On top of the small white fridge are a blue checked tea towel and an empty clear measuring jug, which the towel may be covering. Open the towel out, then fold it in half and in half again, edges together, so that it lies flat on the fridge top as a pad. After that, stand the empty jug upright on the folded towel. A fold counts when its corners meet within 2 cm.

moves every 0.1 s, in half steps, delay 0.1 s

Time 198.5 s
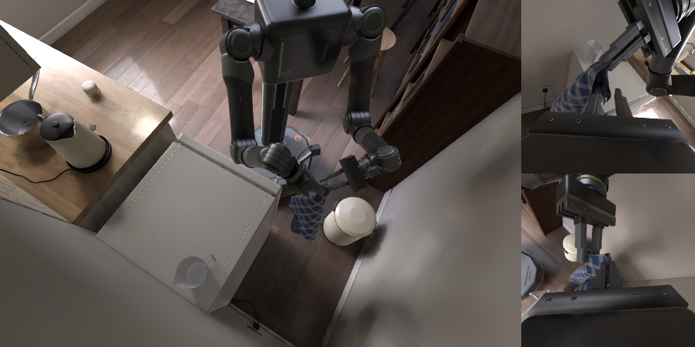C567 R552697321570570483523456414004e489716369 L554706329411538473459465584024e600725406

hold
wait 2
L499498504500500500476
hold
hold
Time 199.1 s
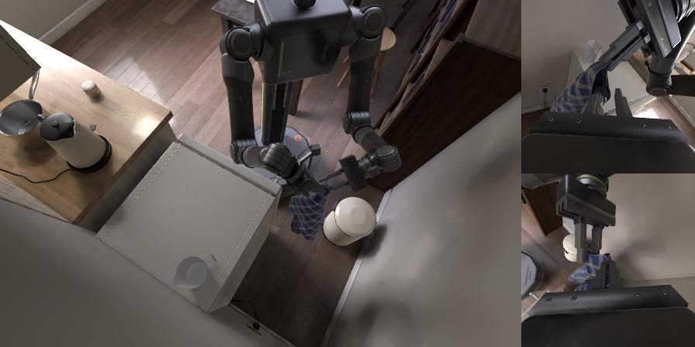C567 R552697321570570483523456414004e489716369 L554706329411538473459465584024e600725406

L502498502
hold
hold
hold
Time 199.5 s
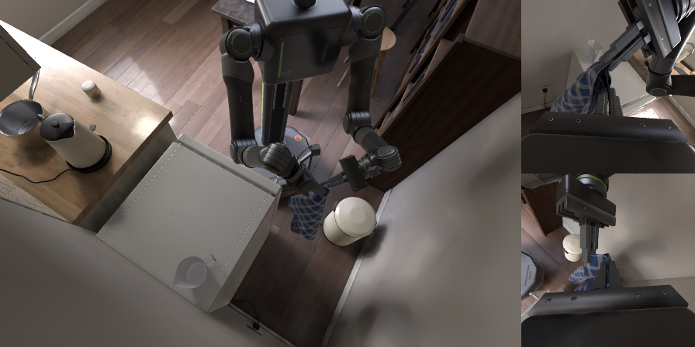C567 R552697321570570483523456414004e489716369 L554706329411538473459465584003e600725406

hold
hold
hold
hold
